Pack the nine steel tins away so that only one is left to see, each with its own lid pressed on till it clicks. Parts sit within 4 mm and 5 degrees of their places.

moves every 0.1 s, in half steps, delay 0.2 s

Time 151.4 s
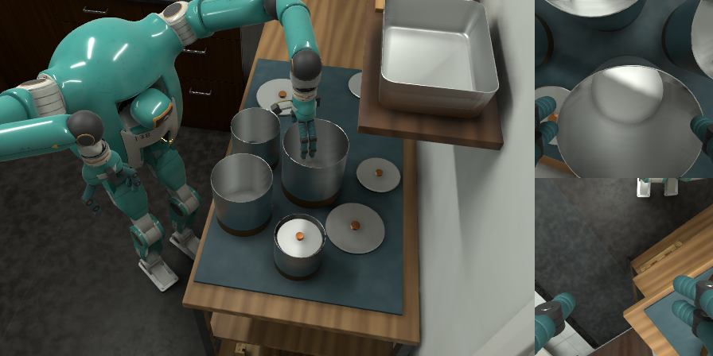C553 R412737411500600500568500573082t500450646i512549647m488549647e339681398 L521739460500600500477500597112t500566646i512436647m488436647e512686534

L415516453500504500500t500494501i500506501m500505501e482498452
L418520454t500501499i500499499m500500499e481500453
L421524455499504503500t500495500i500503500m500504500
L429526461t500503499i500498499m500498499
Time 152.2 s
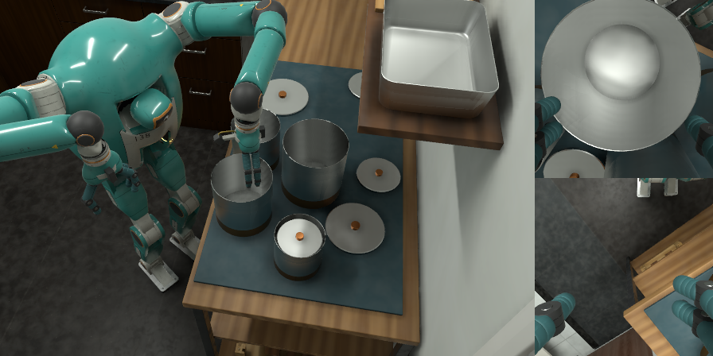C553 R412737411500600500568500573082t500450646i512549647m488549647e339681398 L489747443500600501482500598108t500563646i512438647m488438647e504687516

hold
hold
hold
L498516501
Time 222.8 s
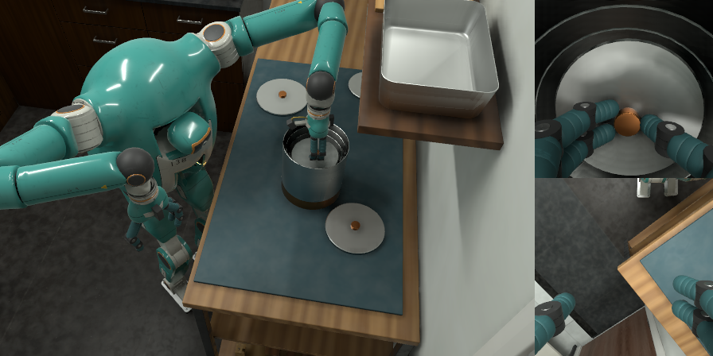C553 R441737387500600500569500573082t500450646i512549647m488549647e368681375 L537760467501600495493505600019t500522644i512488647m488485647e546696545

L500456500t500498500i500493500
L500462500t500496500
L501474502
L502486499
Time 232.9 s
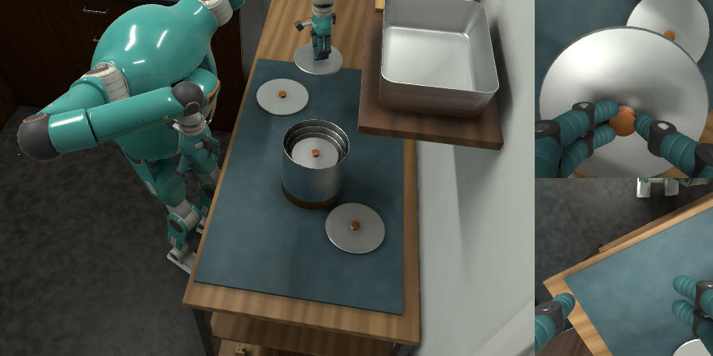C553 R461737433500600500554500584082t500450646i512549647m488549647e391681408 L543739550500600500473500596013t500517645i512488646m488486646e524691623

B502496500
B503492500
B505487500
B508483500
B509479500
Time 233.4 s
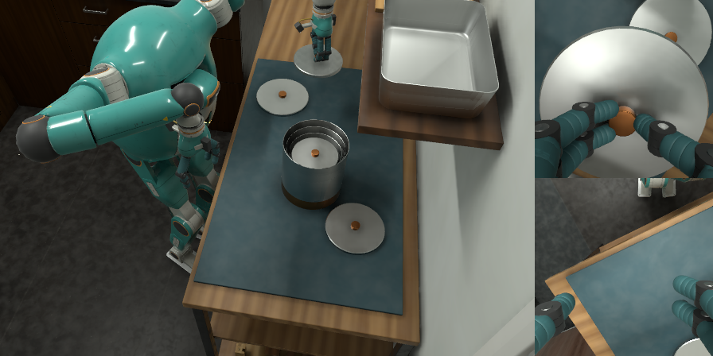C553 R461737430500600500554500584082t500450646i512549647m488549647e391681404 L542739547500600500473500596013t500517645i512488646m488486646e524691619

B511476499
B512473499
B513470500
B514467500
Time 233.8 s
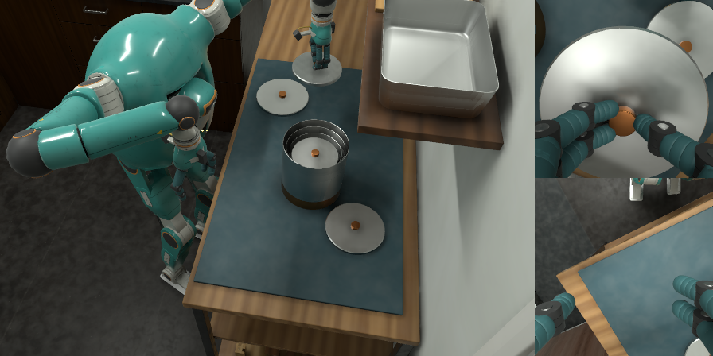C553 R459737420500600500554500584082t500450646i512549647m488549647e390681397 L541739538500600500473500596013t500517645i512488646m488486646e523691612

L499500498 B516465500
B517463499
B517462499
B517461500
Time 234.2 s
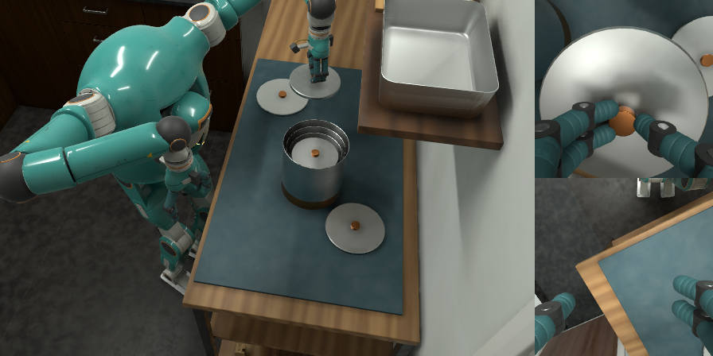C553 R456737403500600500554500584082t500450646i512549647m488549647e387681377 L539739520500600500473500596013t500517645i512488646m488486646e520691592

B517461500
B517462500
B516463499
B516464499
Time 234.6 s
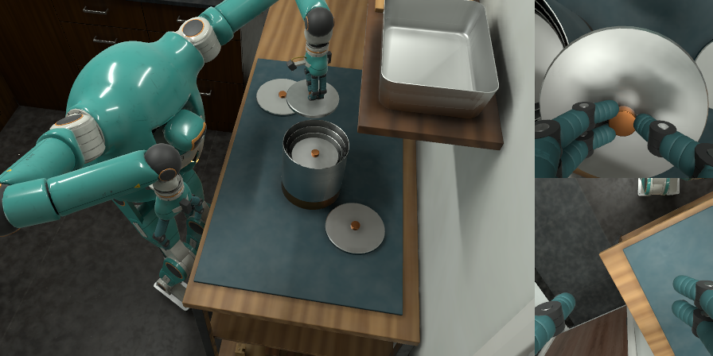C553 R454737387500600500554500584082t500450646i512549647m488549647e384681364 L536739504500600500473500596013t500517645i512488646m488486646e518691578

B515466500
B514468500
B513470500
B512473499
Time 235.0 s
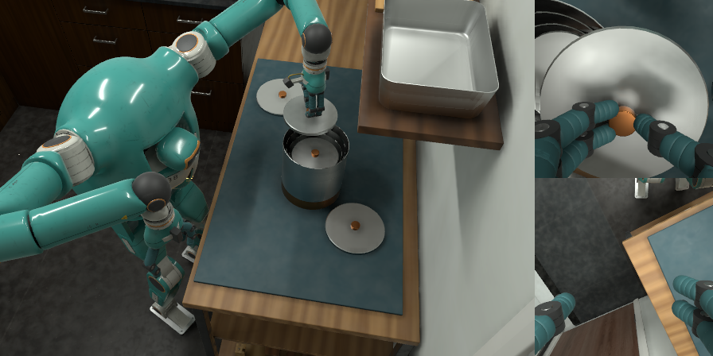C553 R451737370500600500554500584082t500450646i512549647m488549647e382681347 L533739487500600500473500596013t500517645i512488646m488486646e515691562

B510477500
B509481500
B507485500
B505489500
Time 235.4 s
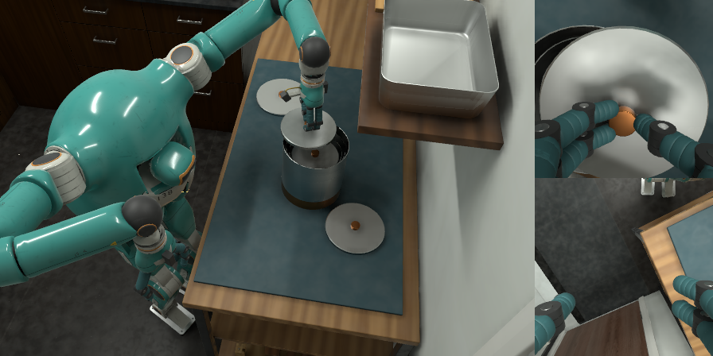C553 R449737357500600500554500584082t500450646i512549647m488549647e379681332 L531739474500600500473500596013t500517645i512488646m488486646e513691547

B503493500
hold
hold
hold
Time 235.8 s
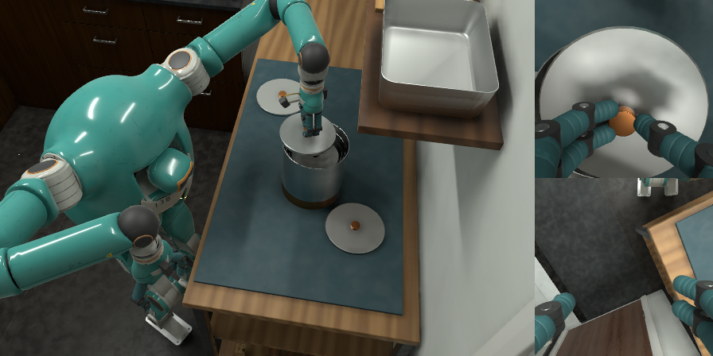C553 R448737353500600500554500584082t500450646i512549647m488549647e379681329 L531739470500600500473500596013t500517645i512488646m488486646e513691543

L488500507
L474502510
L470506512
L475510512
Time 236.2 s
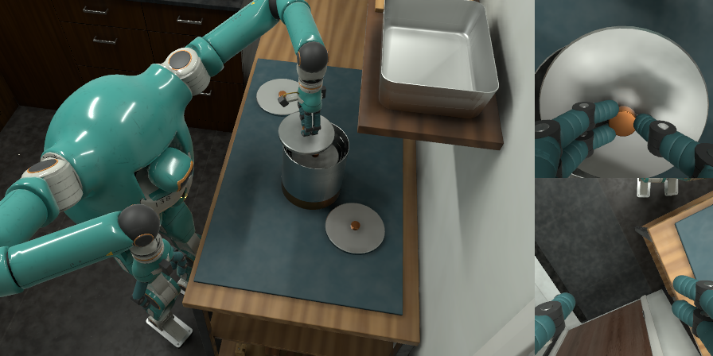C553 R449737354500600500554500584082t500450646i512549647m488549647e379681329 L529739472500600500473500596013t500517645i512488646m488486646e512691544

L486506508
L494502502
hold
hold
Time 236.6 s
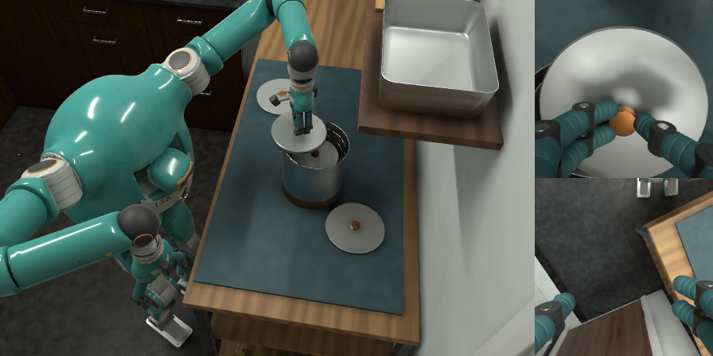C553 R448737354500600500554500584082t500450646i512549647m488549647e379681329 L525741473500600500473500596013t500517645i512488646m488486646e510691547

L515498494
L532496488
L546500480499500498500
L552506478497500497500
L542520482
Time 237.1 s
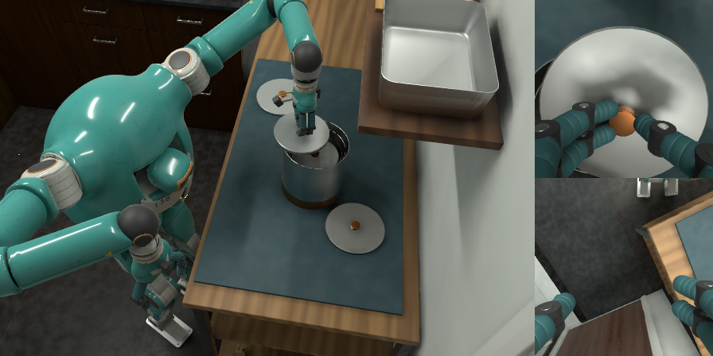C553 R448737354500600500554500584082t500450646i512549647m488549647e379681329 L529741472500600500473500596013t500517645i512488646m488486646e513691544

L527532487
L512534493
L504528499
L500516500
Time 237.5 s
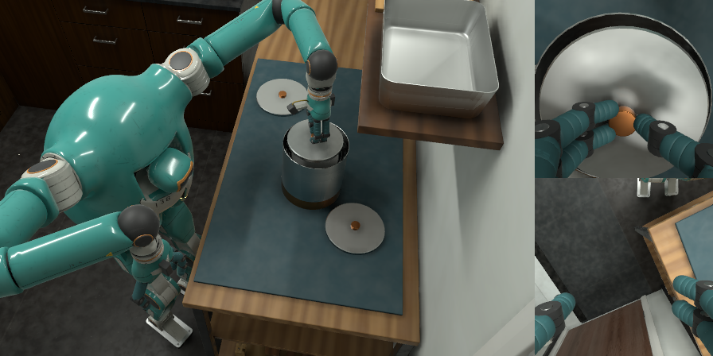C553 R448737354500600500554500584082t500450646i512549647m488549647e379681329 L537746468501600499473502596013t500517645i512488646m488486646e515693541

hold
L500500500
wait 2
L500502500
L500504500
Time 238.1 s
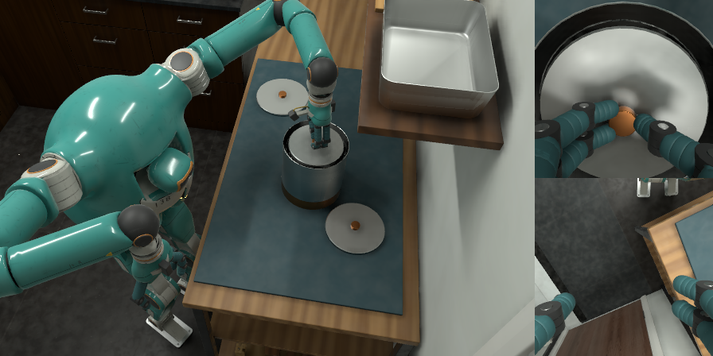C553 R448737354500600500554500584082t500450646i512549647m488549647e379681329 L537749468501600498473502596013t500517645i512488646m488486646e515694541

L500508500
L500510500t500474487
L500512500
L498512501499500498500
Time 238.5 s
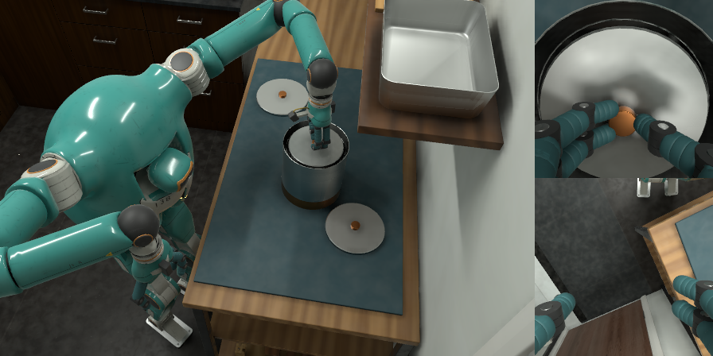C553 R448737354500600500554500584082t500450646i512549647m488549647e379681329 L537750468501600498473502596013t500517645i512488646m488486646e515694541

L497512499499500496500
L497512499499500496500
L498510501
L501506502
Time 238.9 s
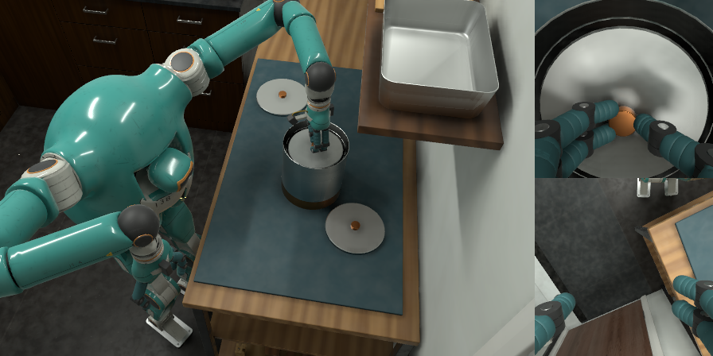C553 R448737354500600500554500584082t500450646i512549647m488549647e379681329 L537753468503600498473503596013t500517645i512488646m488486646e515695542

L502504499
hold
L502500499
L502500499
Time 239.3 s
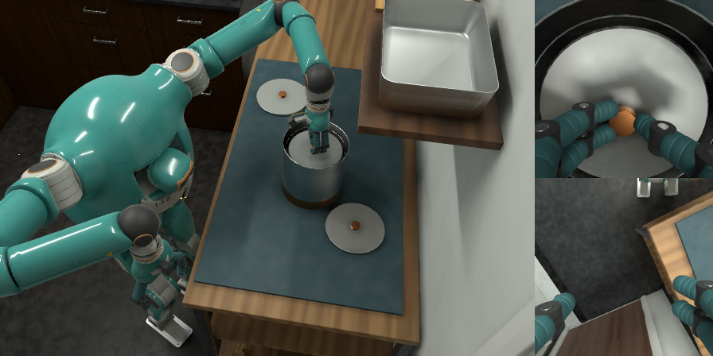C553 R448737354500600500554500584082t500450646i512549647m488549647e379681329 L537754468503600498473503596013t500517645i512488646m488486646e515695542

L502504499501500502500
L502506499
L500504500501500502500
L500502500
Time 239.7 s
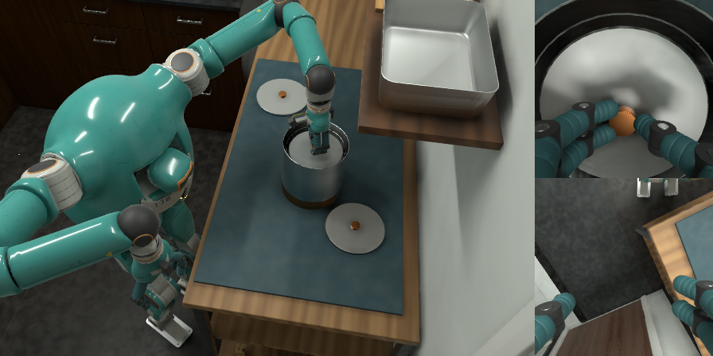C553 R448737354500600500554500584082t500450646i512549647m488549647e379681329 L538755468503600498473503596013t500517645i512488646m488486646e516696541

hold
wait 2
L500502500
L500506500
L500508500
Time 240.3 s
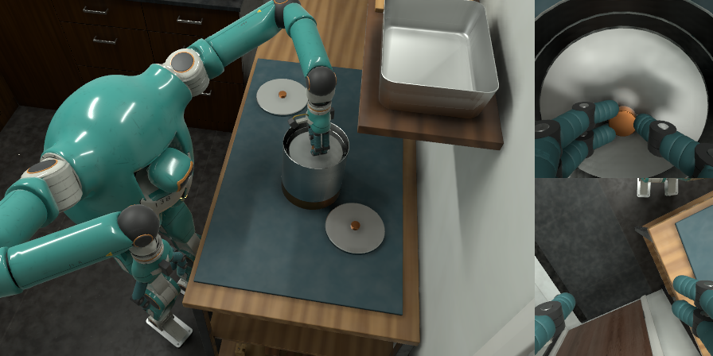C553 R448737354500600500554500584082t500450646i512549647m488549647e379681329 L538755468502600498473502596013t500517645i512488646m488486646e516696541

L500510500
L500514500
L500516500
L500520500
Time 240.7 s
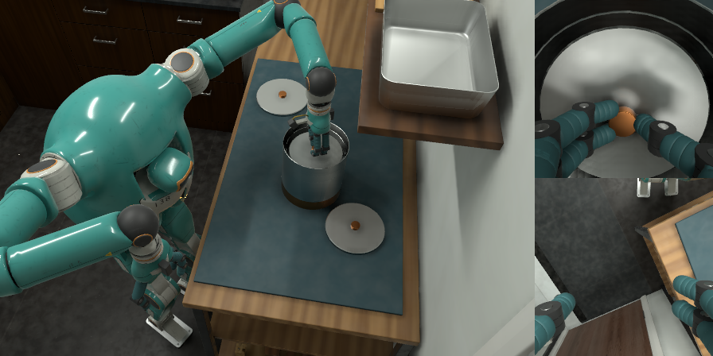C553 R448737354500600500554500584082t500450646i512549647m488549647e379681329 L538756467503600498473503596013t500517644i512488646m488486646e516696541

L500524500
L500526500
L500530500
R504500499 L502500499
hold
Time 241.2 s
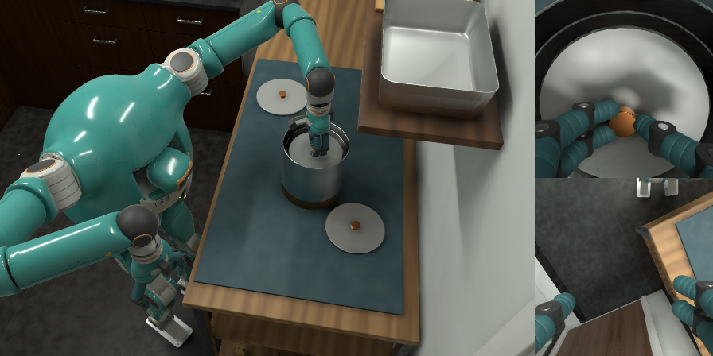C553 R448737354500600500554500584082t500450646i512549647m488549647e379681329 L538756467503600498473503596013t500517644i512488646m488486646e516696541

hold
Lt500473486m500521490
hold
hold
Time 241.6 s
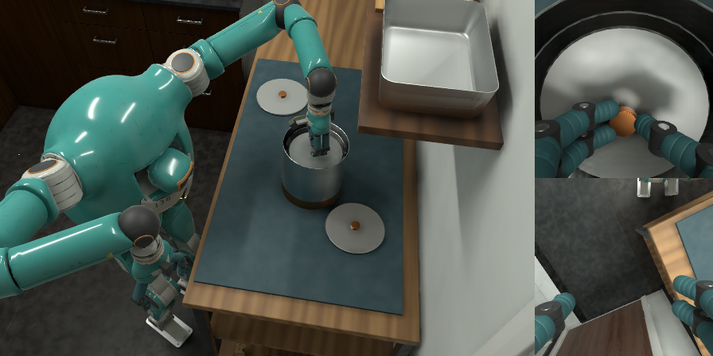C553 R448737354500600500554500584082t500450646i512549647m488549647e379681329 L538756467502600498473502596013t500517644i512488646m488486646e516697541

L500502500t500486494i500510496m500511496
L500500500t500500501i500501500m500501500
Lt500502500i500499500m500499500
L500498500t500503500i500498500m500498500
L500486500i500498499m500498499
L500470500
L500452500i500498500m500498500
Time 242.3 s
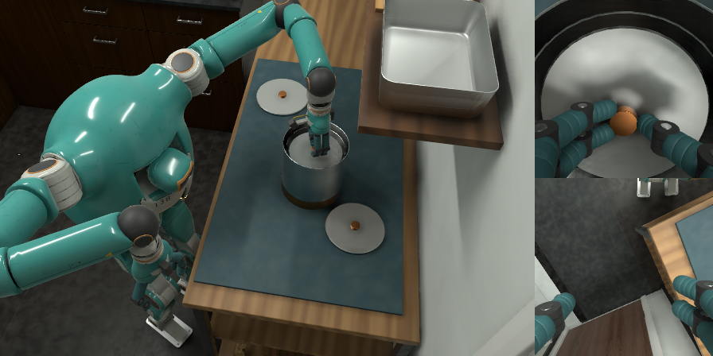C553 R448737354500600500554500584082t500450646i512549647m488549647e379681329 L538756467502600498473502596019t500520645i512485646m488484647e516696541

L500442500i500495500m500496500
L500450500t500500501i500495501
L500466500
L500484500t500501501m500499501
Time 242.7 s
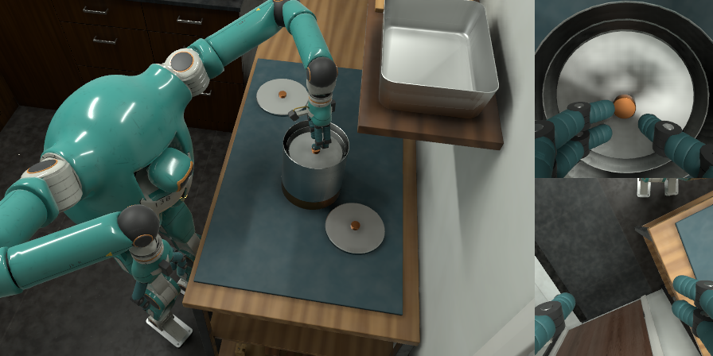C553 R448737354500600500554500584082t500450646i512549647m488549647e379681329 L538745467502600498473503596022t500521645i512482646m488481646e515694541

hold
hold
L502486499t500504500i500496500m500496500
L504474494t500508500i500492500m500492500
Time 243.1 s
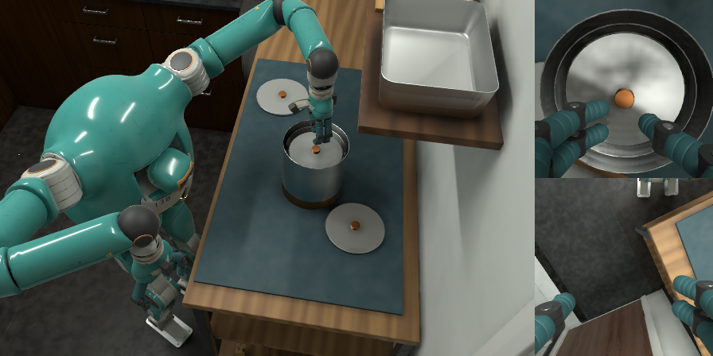C553 R448737354500600500554500584082t500450646i512549647m488549647e379681329 L538742467502600498473502596025t500521646i512480646m488480647e515693540

L515480479
L531496458501500502500
L548508436e533502431
L560518421
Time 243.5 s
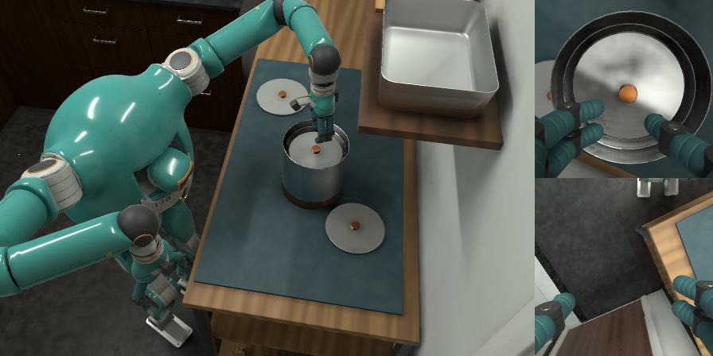C553 R448737354500600500554500584082t500450646i512549647m488549647e379681329 L539738466502600498473503596036t500527646i512474646m488474647e517692538

L566524415500502500500
L564534417
L557550426502502499500
L548570436
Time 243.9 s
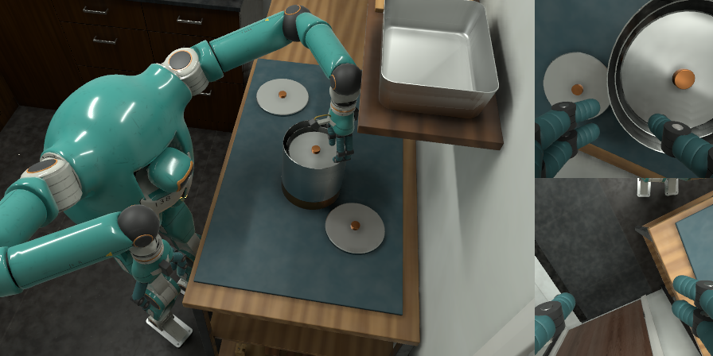C553 R448737354500600500554500584082t500450646i512549647m488549647e379681329 L552742448500600499474501597040t500529646i512472646m488472647e526696515

L537588451e513538446
L529602463e511542457
L523606472500500500500e508548465
L520606475
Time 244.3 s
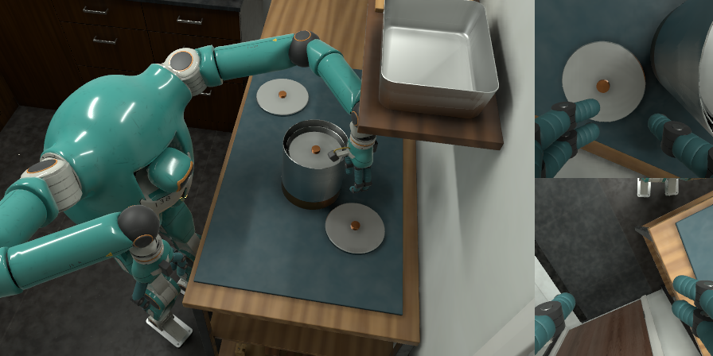C553 R448737354500600500554500584082t500450646i512549647m488549647e379681329 L561755436500600500474500597041t500529646i512472646m488472647e529702504

L517594478
L514580482
L510556487
L505538492
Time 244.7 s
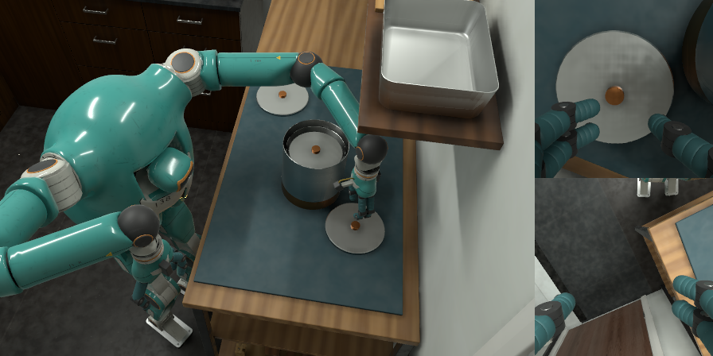C553 R449737354500600500554500584082t500450646i512549647m488549647e379681329 L565777430499600500474500597041t500529646i512472646m488472647e530712496

L502518495
hold
hold
hold
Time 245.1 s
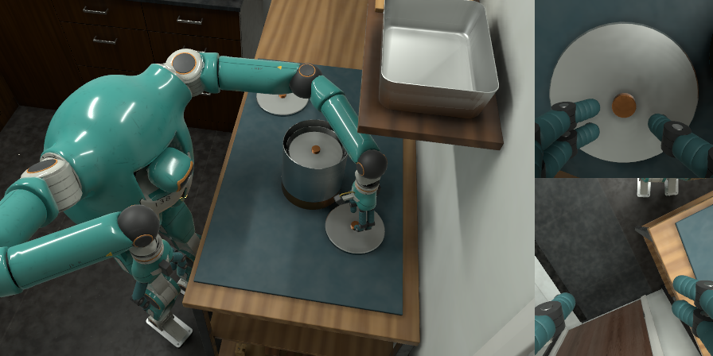C553 R448737354500600500554500584082t500450646i512549647m488549647e379681329 L567786428500600500474500597041t500529646i512472646m488472647e530717493

L500516500t500496500i500504500m500505500
L500530500t500496499i500503500m500504499
L500536500t500487496i500509498m500510497
L500530500t500497499i500502499m500503499
L500526500t500490497i500507498m500508498
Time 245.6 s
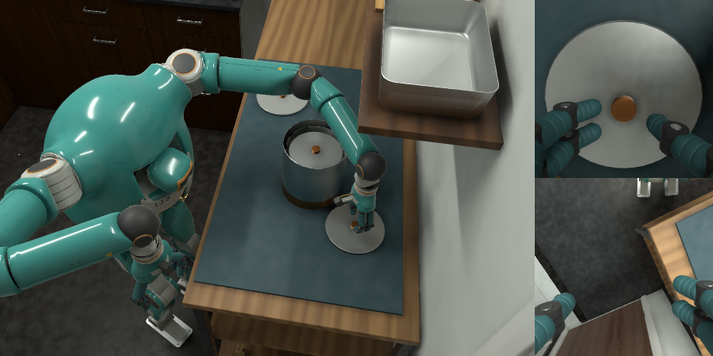C553 R448737354500600500554500584082t500450646i512549647m488549647e379681329 L567790428500600500474500597034t500526645i512475646m488475647e530720493

L500518500t500504502i500498501m500497501
Lt500504502
Lt500506503m500496502
Lm500498501
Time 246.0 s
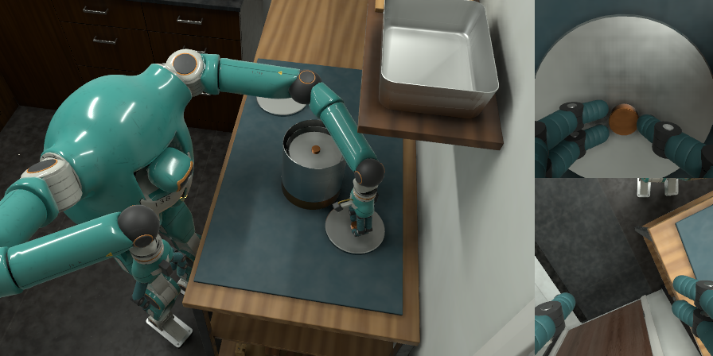C553 R448737354500600500554500584082t500450646i512549647m488549647e379681329 L567794428500600500474500597025t500521644i512479645m488480645e530722492

Lt500496500i500504500m500504500
L500500500t500494499m500505500
Lm500505500
Lt500495500i500504500m500504500
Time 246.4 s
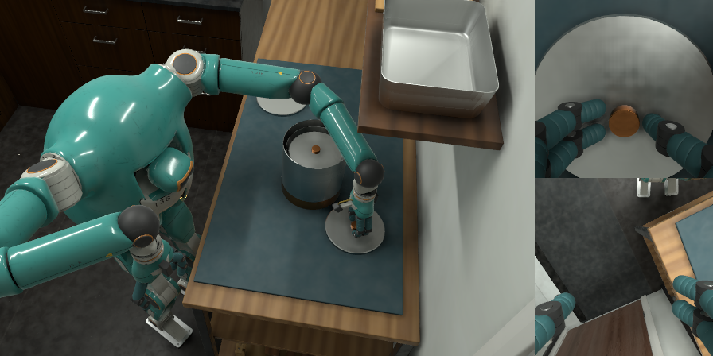C553 R448737354500600500554500584082t500450646i512549647m488549647e379681329 L567795428500600500474500597026t500522646i512479646m488479646e530722492

Lt500501500i500504500m500505500
Lt500501500i500504500m500505500
Li500504500m500499500
Li500504501m500499500
Li500504500
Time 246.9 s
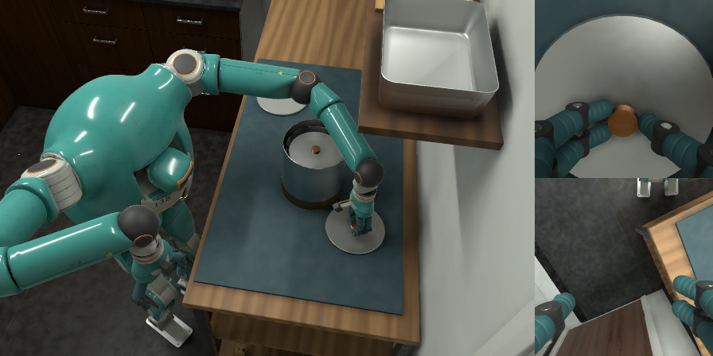C553 R448737354500600500554500584082t500450646i512549647m488549647e379681329 L567795428500600500474500597021t500521646i512484646m488483647e530722492

Lt500494499i500503499m500506499
Lt500487495i500508496m500512496
Lt500486495i500509496m500512496
Lt500484493i500512495m500513495
Lt500482492i500513494m500515494
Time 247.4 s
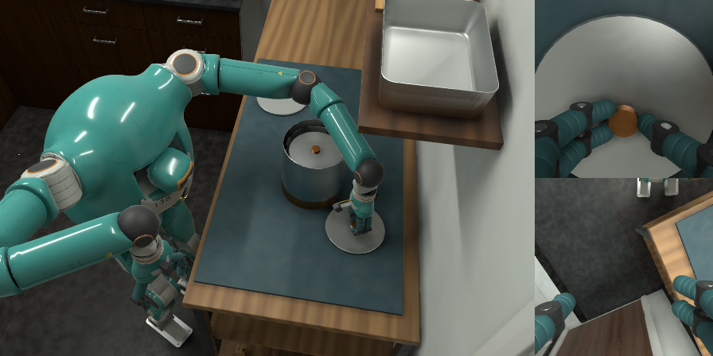C553 R448737354500600500554500584082t500450646i512549647m488549647e379681329 L567795428500600500474500597016t500519645i512486646m488485646e530722492

Lt500481492i500514494m500516494
Lt500481492i500515494
hold
L500492500
L500478500e501482497
L499456496e502470499
L492432490
L486416486t500478490i500516493m500518492
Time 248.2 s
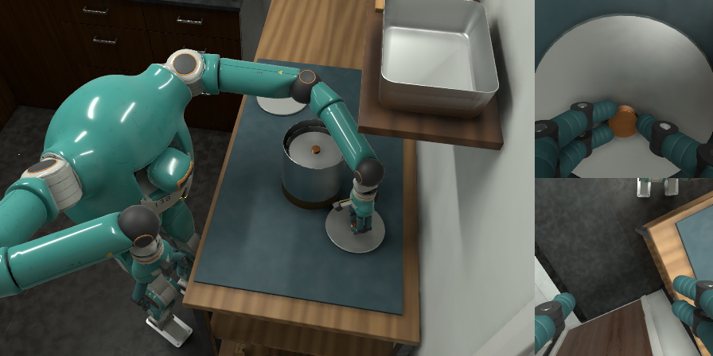C553 R449737354500600500554500584082t500450646i512549647m488549647e379681329 L567792428500600500474500597016t500519645i512486646m488485646e530719492

L485400484t500475488i500518492m500520491
L483398485t500473486i500520491m500523490
L482400486
L480398486e493448488
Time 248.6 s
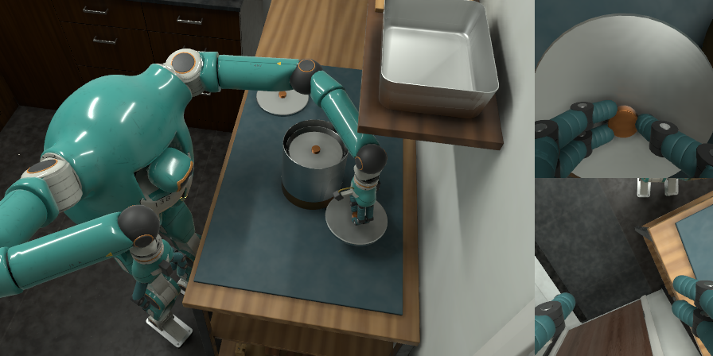C553 R448737354500600500554500584082t500450646i512549647m488549647e379681329 L565776426500600500474500597016t500518645i512486646m488485646e530712493

L478400487t500474487e491446487
L471406492e490452495
L460420501e492460507
L446442516e495468532
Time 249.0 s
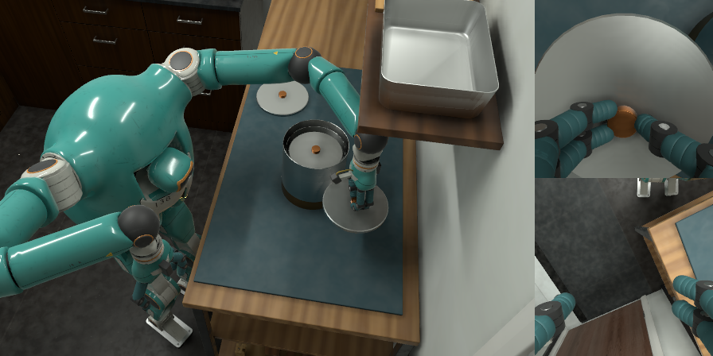C553 R448737354500600500554500584082t500450646i512549647m488549647e379681329 L560751423500600500474500597015t500518644i512486646m488485646e528699491

L432466535e498476556
L428482547501498502500
L434492547
L448500537
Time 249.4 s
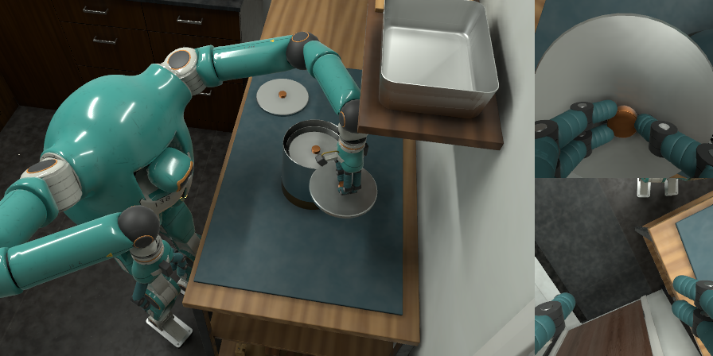C553 R449738353500600500554500584082t500450646i512549647m488549647e379681329 L549741426500600500475500597015t500518644i512486646m488485646e527694498

L464504523
L478504509
hold
L498500501
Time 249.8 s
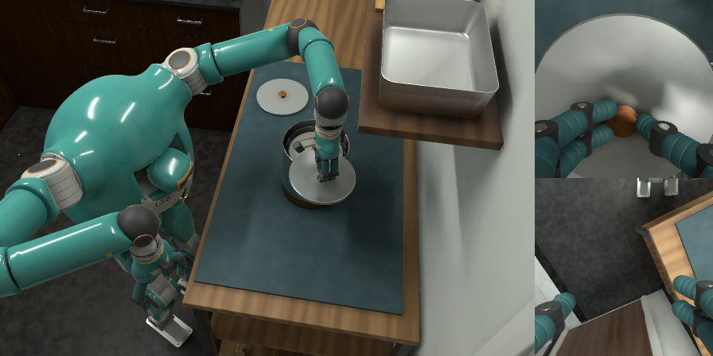C553 R448737354500600500554500584082t500450646i512549647m488549647e379681329 L537740434500600500474500596015t500518644i512486646m488485646e526693508

hold
hold
L501498515
L501498532499500498500m500524489
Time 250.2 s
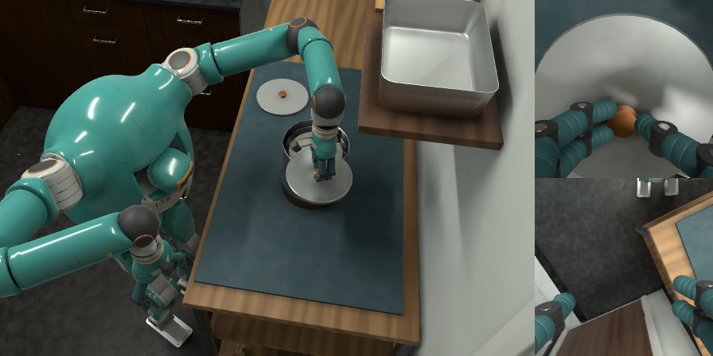C553 R448737354500600500554500584082t500450646i512549647m488549647e379681329 L536741435500600500474500596015t500518644i512486646m488485646e526693508

L500498556497500497500
L500500577497500497500
L499504592497500497500
L498510595e464494595
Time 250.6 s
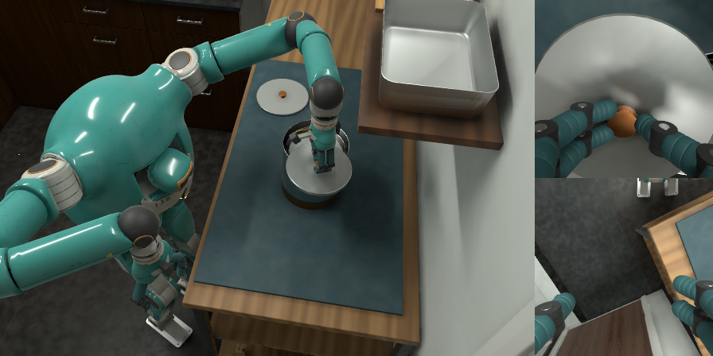C553 R449737354500600500554500584082t500450646i512549647m488549647e379681329 L537740446501600499474502596015t500518644i512486646m488485646e524693520

L498514584499500498500e463496583
L501512568
R500502500 L502512549
L500508534
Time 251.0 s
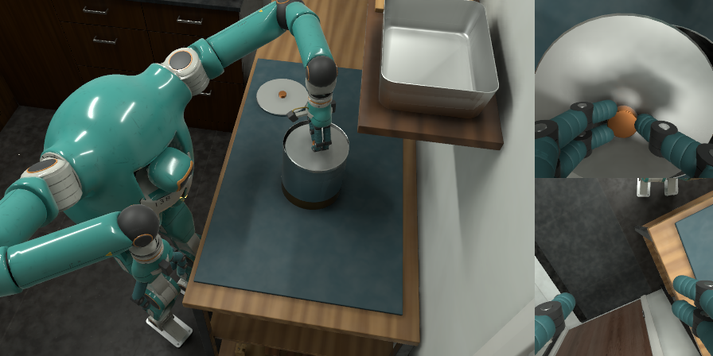C553 R448737354500600500554500584082t500450646i512549647m488549647e379681329 L537743463503600497474504596015t500518644i512486646m488485646e517693538

L500510517
L500512504
L500514500
L500514500
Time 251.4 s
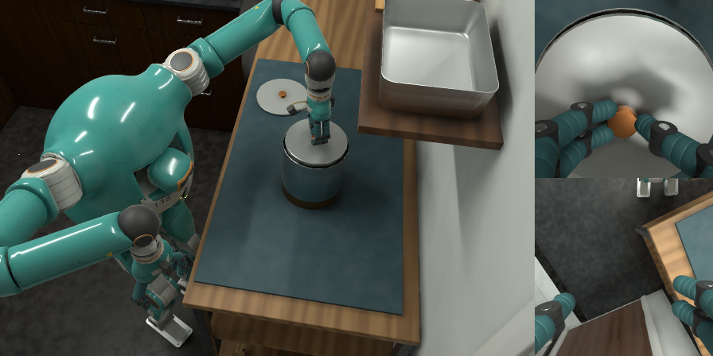C553 R448737354500600500554500584082t500450646i512549647m488549647e379681329 L537746468503600497474503596015t500518644i512486646m488485646e515694542

L500508500
L500502500
hold
hold
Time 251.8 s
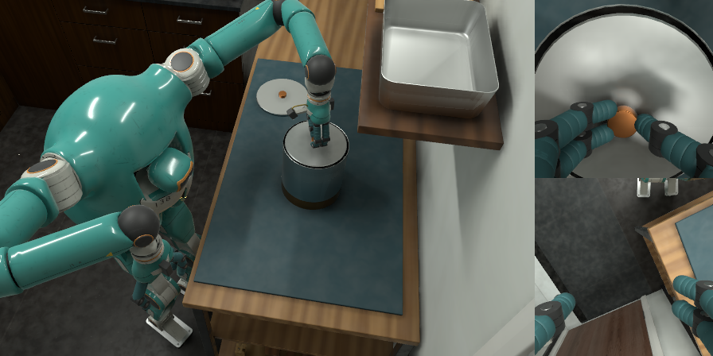C553 R448737354500600500554500584082t500450646i512549647m488549647e379681329 L537748468503600497474503596015t500518644i512486646m488485646e515694542

L500506496
L502510493503500501500
L502510495504500500500
L501508497
hold
L500502500
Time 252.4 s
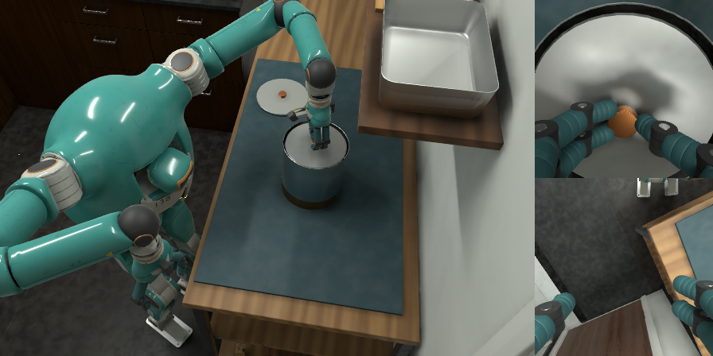C553 R449737354500600500554500584082t500450646i512549647m488549647e379681329 L537749467503600499474501596015t500518644i512487646m488485646e516695540

L501500502
L501502502498500501500i500519492m500524488
L499504503
L499504503497500499500
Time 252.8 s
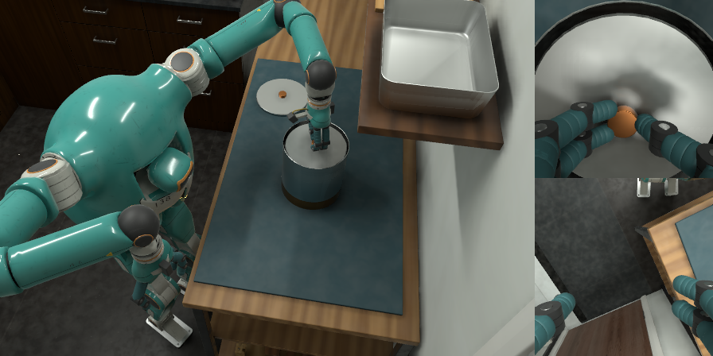C553 R448737354500600500554500584082t500450646i512549647m488549647e379681329 L537750467503600499474502596015t500518644i512486646m488485646e516695541

L500504500
L500504500
hold
hold
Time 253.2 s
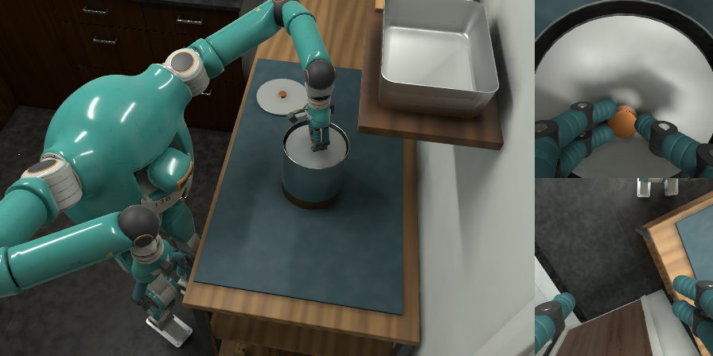C553 R448737354500600500554500584082t500450646i512549647m488549647e379681329 L537751468503600498474503596015t500518644i512486646m488485646e515695542

hold
L500500500
L500504500
L500508500
L500510500
